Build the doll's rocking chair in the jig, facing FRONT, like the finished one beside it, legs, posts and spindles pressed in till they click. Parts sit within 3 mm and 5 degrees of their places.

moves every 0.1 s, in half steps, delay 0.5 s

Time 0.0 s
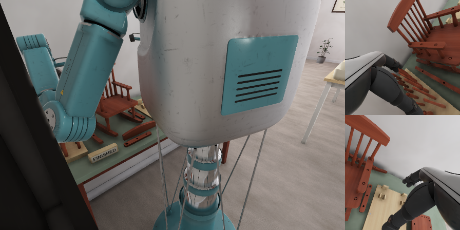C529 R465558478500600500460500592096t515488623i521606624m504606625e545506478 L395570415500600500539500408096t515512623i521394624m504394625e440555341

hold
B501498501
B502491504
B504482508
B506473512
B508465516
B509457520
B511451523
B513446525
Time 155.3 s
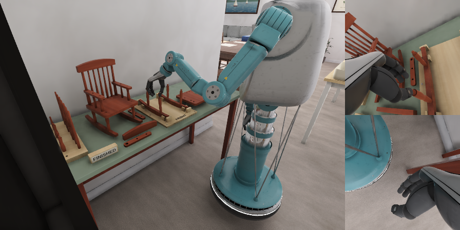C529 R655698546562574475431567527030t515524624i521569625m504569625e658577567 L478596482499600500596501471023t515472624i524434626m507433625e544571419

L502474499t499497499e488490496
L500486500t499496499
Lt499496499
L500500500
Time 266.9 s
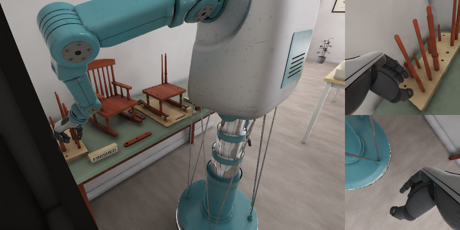C529 R613679476550575456444567549024t515519624i516574626m506543574e630560479 L401611400493596529597500523025t515473624i524433626m507433625e449510350

L497514514
hold
hold
Lt500496500i500506500m500505500
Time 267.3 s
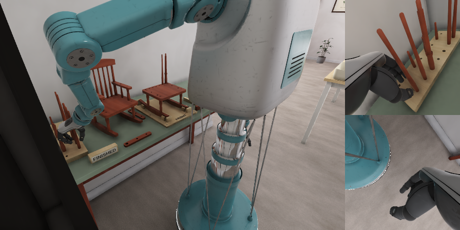C529 R613679476550575456444567549024t515519624i516574626m506543574e630560479 L400616405493596528597500524025t515473624i524433626m507433625e448514354

hold
Lt500496500i500506500m500505500
Lt500496500i500507500m500505500
Li500506500m500505500
Lt500496500i500507499m500505500
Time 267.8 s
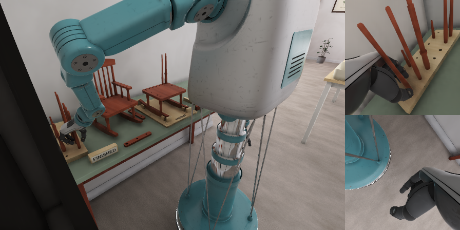C529 R613679476550575456444567549024t515519624i516574626m506543574e630560479 L400618408493596528597501524025t515473624i524433626m507433625e448517358

Lt500496500i500507499m500505500
Lt500501500m500505500
Lt500497499i499501499m500501499
L500500500t501492498i499501499m500502498
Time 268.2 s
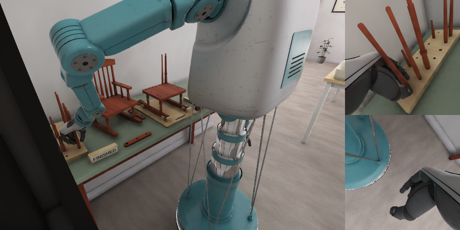C529 R613679476550575456444567549024t515519624i516574626m506543574e630560479 L400618408493596528597501524014t515468624i524440626m507439625e448517358

Lt501488497i499502499m499502498
Lt501490497m499504498
Lt501491497i499506498m499506498
hold
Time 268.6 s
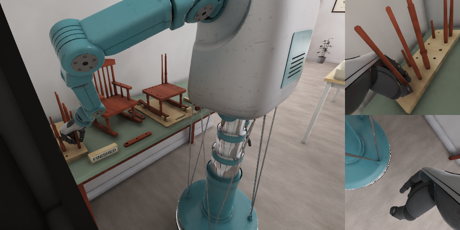C529 R613679476550575456444567549024t515519624i516574626m506543574e630560479 L400618408493596528597501524006t515467625i525447626m507444626e448517358

hold
L502478499
L507454503
L526438514501504502500
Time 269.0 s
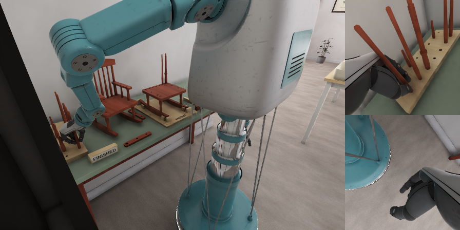C529 R613679476550575456444567549024t515519624i516574626m506543574e630560479 L400618408493596528597501524005t515464624i524446626m506444625e448517358

L549434528501508502500
L571444540499512503500
L585458547499514503500
L592472550499516503500e498500504
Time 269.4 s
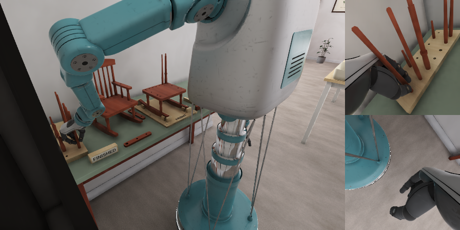C529 R613679476550575456444567549024t515519624i516574626m506543574e630560479 L400617407493596528597501524004t515465624i524447625m506444626e448516357

L594478553500516504500e495508515
L592478557502516503500e495516522
L590476558499518503500e493520526
L585472564500522504500e493524533
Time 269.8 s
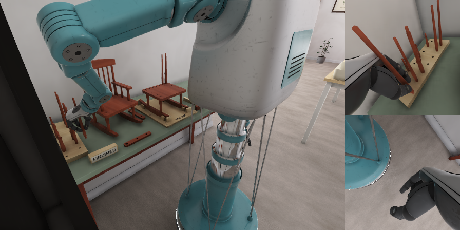C529 R613679476550575456444567549024t515519624i516574626m506543574e630560479 L409604412493596528598502519004t515465624i524447625m506444626e448510351

L577468571502524506500e491524541
L569464577502526506500
L560460582502528506500
L551454586502530506500
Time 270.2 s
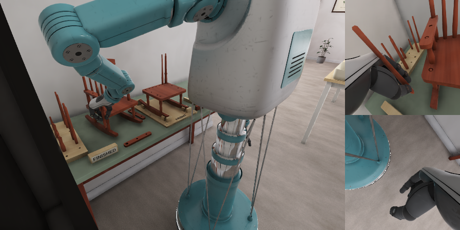C529 R613679476550575456444567549024t515519624i516574626m506543574e629560479 L429598423493595529600505508004t515465624i524447625m506445626e448511353

L543454589502530506500e489508560
L539458594503526505500e488506570
L539464596503524505500e493508578
L536472600503520505500e498510585
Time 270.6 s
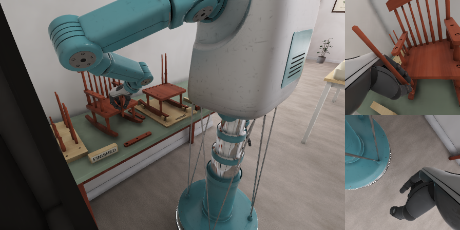C529 R613679476550575456444567549024t515519624i516574626m506543574e630560479 L446591438494595531599509491004t515465624i524447625m506445626e446516361

L536478600504514502500e504512590
L537484602503510501500e512514595
L536488603501508502500e520512597
L534492604501506502500e527512597
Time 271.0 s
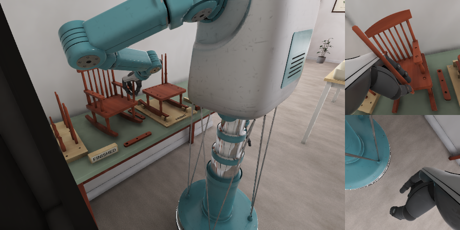C529 R613679476550575456444567549024t515519624i516574626m506543574e630560479 L456582457496594533595514471004t515465624i524447625m506445626e444519374

L534498604t500491497m500506497e535510594
L534504604e541510593
L534508604501502502500e549510590
L533518603e556512583
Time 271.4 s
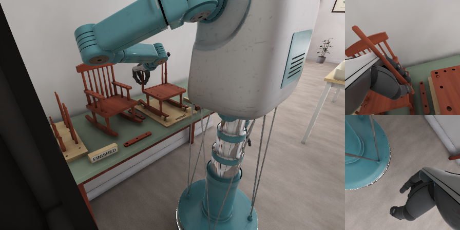C529 R613679476550575456444567549024t515519624i516574626m506543574e630560479 L464577478498594535590517460004t515465624i524447625m506445626e445521393

L530522597502502499500e561510575
L523524580502502499500e555508562
L518522560
L509516532
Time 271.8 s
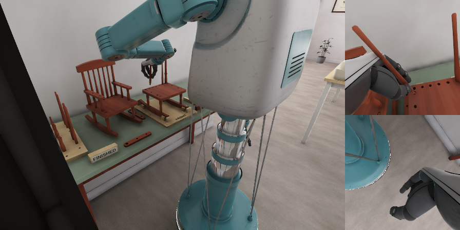C529 R613679476550575456444566549024t515519624i516574626m506543574e630560479 L471576500498593535589518458004t515465624i524447625m506445625e452523414

hold
hold
hold
hold
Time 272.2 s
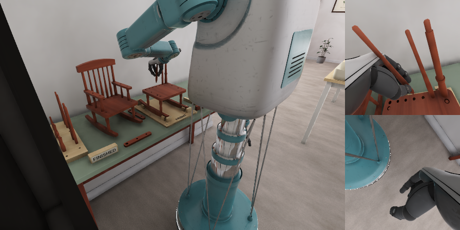C529 R613679476550575456444566549024t515519624i516574626m506543574e630560479 L477580520499594535588518457004t515465624i524448625m506445625e464525430

L511510488502500506500t500489497i498505498m500507497
L522518479502500511500t500488496i498506498m500507496
L518516484
L507510493
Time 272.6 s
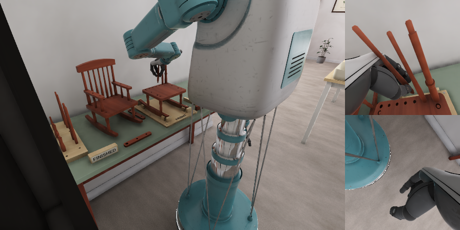C529 R613679476550575456444567549024t515519624i516574626m506543574e630560479 L479582524499593536588518457004t515465624i524448625m506445625e468526433

L502506499
L503506498
L504504495
L502504496
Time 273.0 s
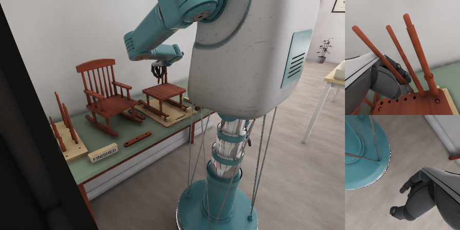C529 R613679476550575456444567549024t515519624i516574626m506543574e630560479 L481584522495593537588522457003t515465624i524448625m506445625e468528432

L497502502494498494500
L493502507488498489500
L490502511484500486500
L488502510484500486500
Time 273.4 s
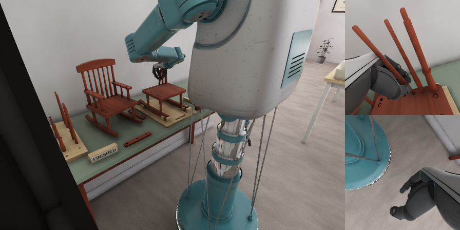C529 R613679476550575456444567549024t515519624i516574626m506543574e630560479 L482586521494593537587523457003t514464624i524448625m506444625e469529432

L489504509488500489500
L494504506492500491500e501488509
L497504502
L498504501499500498500
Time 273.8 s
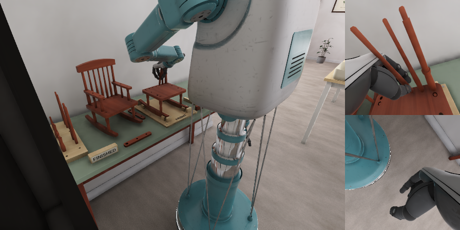C529 R613679476550575456444567549024t515519624i516574626m506543574e630560479 L482586521498594533588517457003t514464624i524448625m507444625e469529433

hold
hold
L500506500t502488497
L500508500
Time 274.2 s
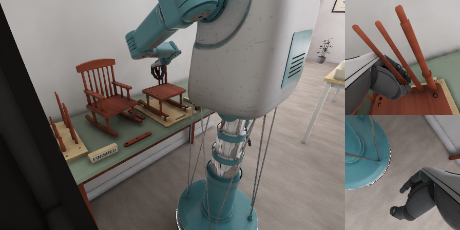C529 R613679476550575456444567549024t515519624i516574626m506543574e630560479 L480586523506597525589506455003t514464624i524448625m506444625e469526435

L500510500
L500510500t501491497i498504498m500506497
Lt500497499i499501499m500502499
Lt500501500i500499500m500499500
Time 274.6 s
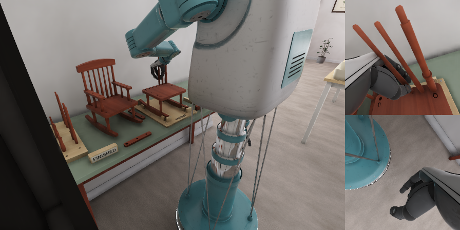C529 R613679476550575456444567549024t515519624i516574626m506543574e630560479 L480586523507597524589505455003t514464624i524448625m506444625e469526435

Lt500501500m500498500
Lt500502500i500498500m500498500
L500502500t500502500i500498500m500497500
Lt500506500i500493500m500494500
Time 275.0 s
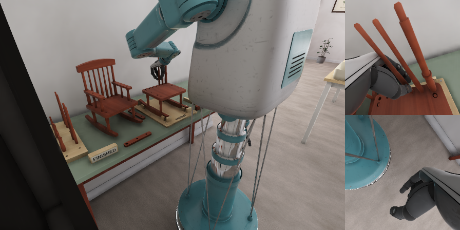C529 R613679476550575456444567549024t515519624i516574626m506543574e630560479 L480587523507597524589505455004t515464624i524448625m507444625e470526435

Lt500507500i500487500m500491500
Lt500505500i500489500
Lt500502500i500494500
hold
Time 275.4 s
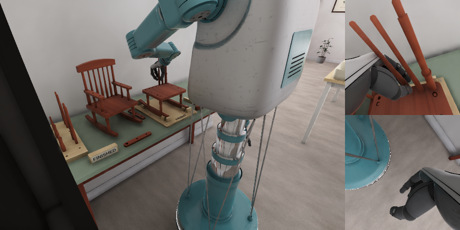C529 R613679476550575456444567549024t515519624i516574626m506543574e630560479 L480588523507597524589505455008t515467624i524445625m507442625e470526435

hold
L499498498498500501500
L497484488496500500500
L493468478494500502500
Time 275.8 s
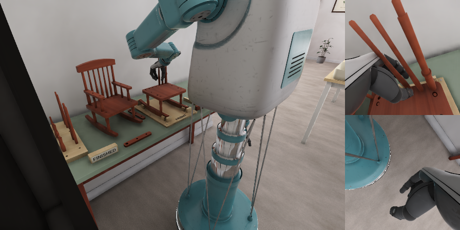C529 R613679476550575456444567549024t515519624i516574626m506543574e630560479 L480588523507597524589505455025t515473624i524434625m507433625e470526435

L490452473492500503500
L488440474488500503500
L486424483488500503500e476454504
L486412493488500503500e480442513
L489404502485500503500
L493404512485500503500
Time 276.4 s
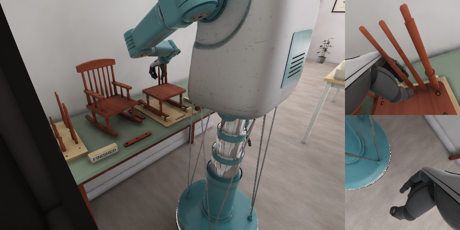C529 R613679476550575456444567549024t515519624i516574626m506543574e630560479 L479585521506597522589505455025t515473624i524433625m507433625e467525434

L501410523483500504500
L503420531484500505500
L504440536488500503500
L503460534e531458533
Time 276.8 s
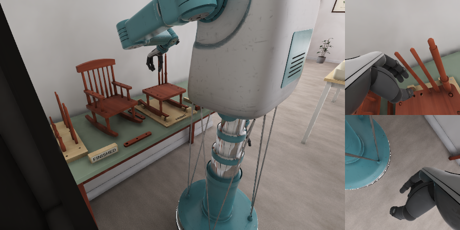C529 R613679476550575456444567549024t515519624i516574626m506543574e629560479 L476570517503599514589504455025t515473624i524433625m507433625e462516434

L501480521
L500492507
hold
hold
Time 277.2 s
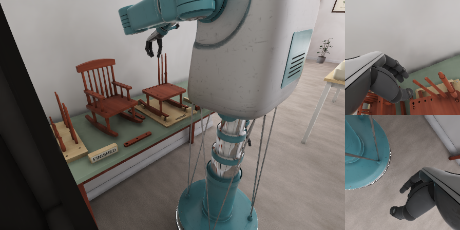C529 R613679476550575456444567549024t515519624i516574626m506543574e630560479 L476551520500600503589501455025t515473624i524433625m507433625e466505441

L498510504
L495520508
L496520505500498500500
L498514501
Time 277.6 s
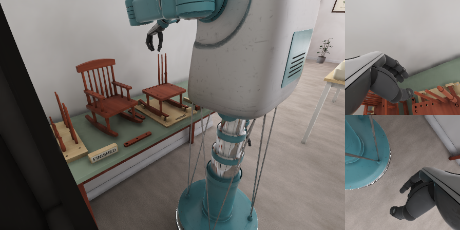C529 R613679476550575456444567549024t515519624i516574626m506543574e629560479 L476545525500600500589500455025t515473624i524433625m507433625e470499445

L500510500
L500512500
L500516500
L498518501
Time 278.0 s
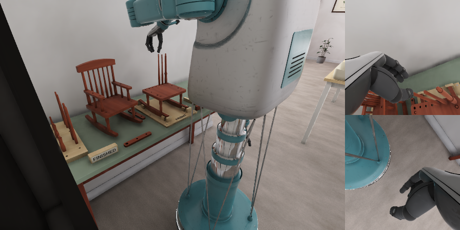C529 R613679476550575456444567549024t515519624i516574626m506543574e629560479 L475548526500600500589500455025t515473624i524433625m507433625e470500446

L497520499
L499522498t501503501
L499524498t501504501
L500520500
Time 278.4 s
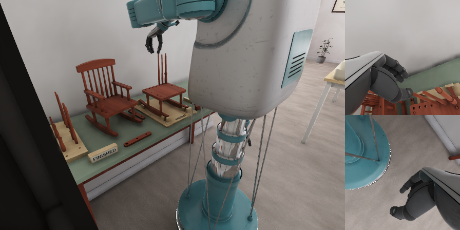C529 R613679476550575456444567549024t515519624i516574626m506543574e629560479 L475549526500600501590500456024t515472624i524433625m507433625e471501446

hold
L499520498t500506502
hold
Lt500507502
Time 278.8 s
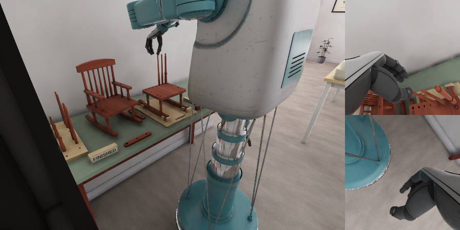C529 R613679476550575456444566549024t515519624i516574626m506543574e629560479 L475550526500600501590500456023t515471624i524433625m507433625e471502446

Lt500508502
L499516498
L499510498t501509502
L499502498
L499492498
L500482500
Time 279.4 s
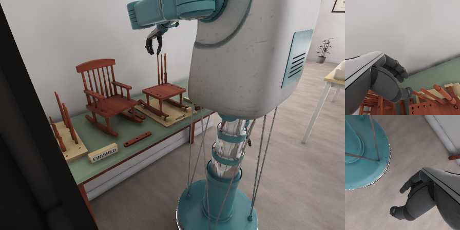C529 R613679475550575456444566550024t515519624i516574626m506543574e629560479 L475550526500600501590500456022t515470624i524433625m507433625e471502446

L500472500t500499500e497474502
L500474500t499496499e497472502
L500486500t499495499
hold
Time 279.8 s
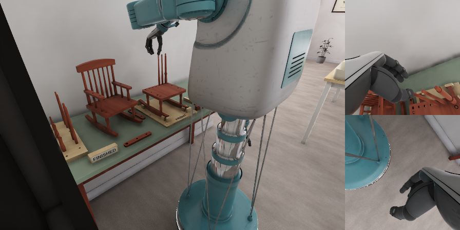C529 R613679476550575456444567549024t515519624i516574626m506543574e629560479 L475550526501600500590500456028t515476625i524433625m507433625e471502446

hold
L479504478t500498499i500501500m500501500
L456508454t500495499
L438512433t500499500
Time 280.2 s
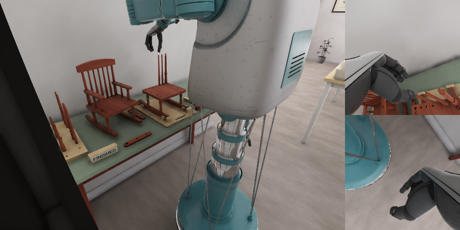C529 R613679476550575456444567549024t515519624i516574626m506543574e630560479 L475546526500600500590500456029t516477625i524433625m507433625e470498446

L432514425502498499500t500497500i500501500e428508425
L431516419503496498500t501493498i499504499m500503499e430506417
L433516415503496498500t500501500i499500500m500501500
L436518413503496498500i500499501
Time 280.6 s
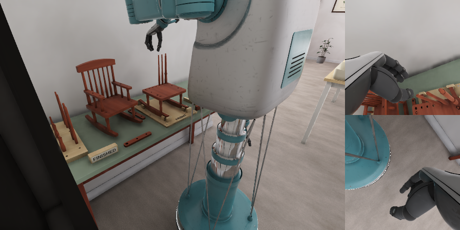C529 R613679476550575456444567549024t515519624i516574626m506543574e630560479 L474545524500600500590500456025t515474624i524433625m507433625e468498445

L436520413503496498500i501498501m500499501
L438522412505494497500e461508399
L440520410505494497500e468504399
L440520410505494497500e475504395
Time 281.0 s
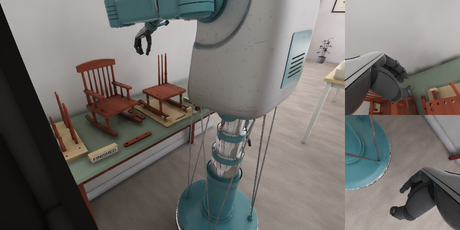C529 R613679476550575456444567549024t515519624i516574626m506543574e630560479 L460548509500600502590501457019t515469624i524435625m507434625e453500430

L440520410505494497500e484504394
L436516413505494497500e491498394
L436516413506494498500e497494397
L435516414506494498500
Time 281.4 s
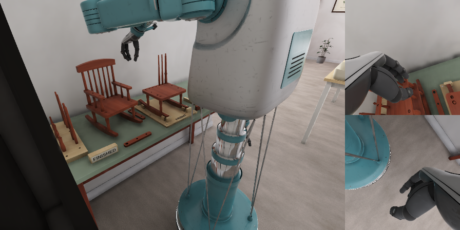C529 R613679476550575456444567549024t515519624i516574626m506543574e630560479 L446552491502600506592501460023t515472624i524434626m507434625e443503409

L433516415505494497500
L430514414503496498500
L430512414504496500500
L431514416504494500500
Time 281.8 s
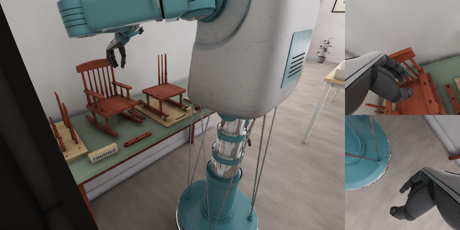C529 R613679476550575456444567549024t515519624i516574626m506543574e629560479 L433556472504599510593500464023t515472624i524434626m507434625e439503386

L433518415506494498500
L437522414506494498500
L441526412506494498500
L445534412506494498500
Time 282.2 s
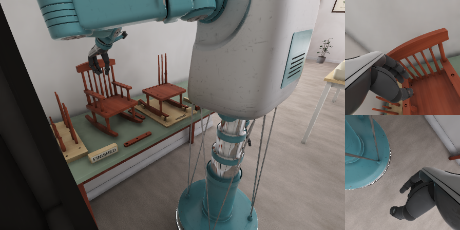C529 R613679476550575456444567549024t515519624i516574626m506543574e630560479 L419559454505599514595500467023t515472624i524434626m507434625e441502366

L448540412506494498500
L456550414508494497500
L463560417509492499500
L473576429507492500500
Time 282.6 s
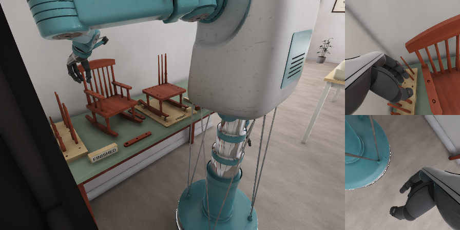C529 R613679476550575456444567549024t515519624i516574626m506543574e630560479 L405563437505598518596501471023t515472624i524434626m507434625e446499351

L482590447504494500500
L493600471504496500500
L501602490e485542536
L508588505
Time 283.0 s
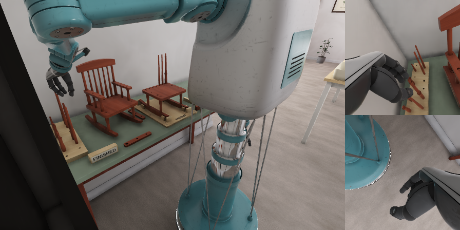C529 R613679476550575456444567549024t515519624i516574626m506543574e630560479 L394571419506597523597500475023t515472624i524434626m507434625e450497343

L508564509500498500500
L506538506
hold
hold
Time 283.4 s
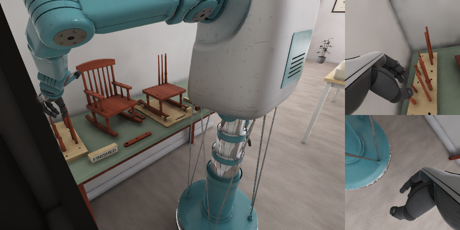C529 R613679476550575456444567549024t515519624i516574626m506543574e630560479 L390589407506596528598500479023t515472624i524434626m507434625e450502344

hold
L503512515
L505526530500502500500
L507534536
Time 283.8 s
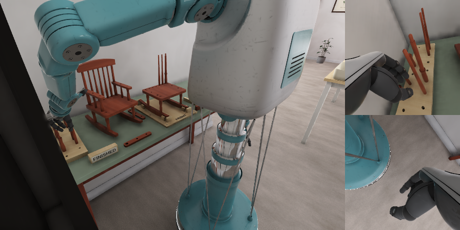C529 R613679476550575456444567549024t515519624i516574626m506543574e630560479 L392604408506596529598500480023t515472624i524434626m507434625e449510350

L505532533
L503520519
hold
L500500500
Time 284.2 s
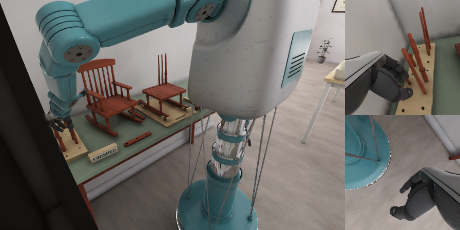C529 R613679476550575456444567549024t515519624i516574626m506543574e630560479 L392605409505596528598500480023t515472624i524434626m507434625e449511350

Lt500497500i500504500m500503500
Lt500495500i500507500m500505500
Lm500505500
Lt500496500i499507499m500505500
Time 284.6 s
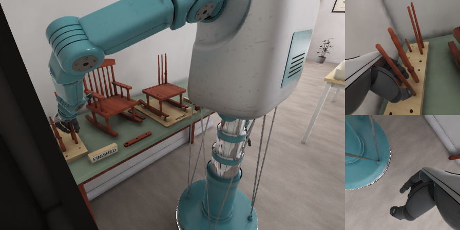C529 R613679476550575456444567549024t515519624i516574626m506543574e630560479 L393611416506596528598500479023t515472624i524434626m507434625e448516356

Lt500497500i499507499m500505500
Lt500497500i500506500m500505500
Lt500496500i500505500m500505500
Lt500496500i500504500m500506500
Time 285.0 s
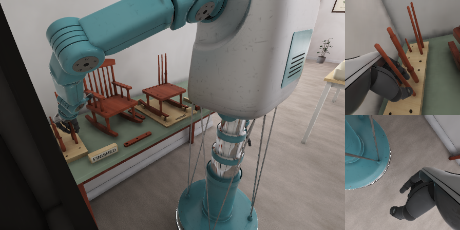C529 R613679476550575456444567549024t515519624i516574626m506543574e630560479 L393611416506596528598500480016t515469624i524439626m507438625e448516356

Lt500498499i500501499m500501499
Lt500494498i499502499m499502498
Lt501490496i499503498m499504497
Lt501491497
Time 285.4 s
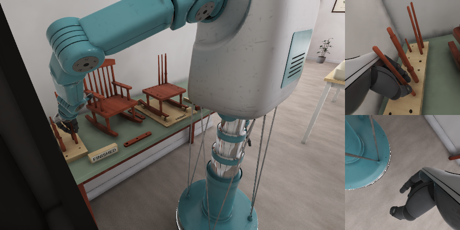C529 R613679476550575456444567549024t515519624i516574626m506543574e630560479 L393611416506596528598500479006t515465624i524446626m507443626e448516356

Li499504499m500505498
Lm500506498
hold
hold
